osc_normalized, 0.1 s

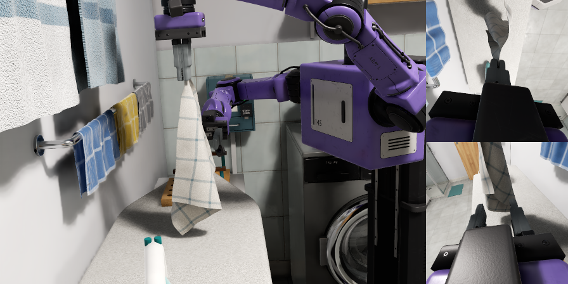R 481 -24 325, 48 86 -18, 88 -48 0, 44. L 566 132 516, 0 0 -100, -86 51 0, 2. Base. Camera 852 1120 612, -32 -92 -23, -94 34 -7

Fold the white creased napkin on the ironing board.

[0.000, 0.000, 0.000, 0.000, 0.000, 0.000, 0.06, 0.000, 0.000, 0.000, 0.000, 0.000, 0.000, 1.00, 0.000, 0.000, 0.000]
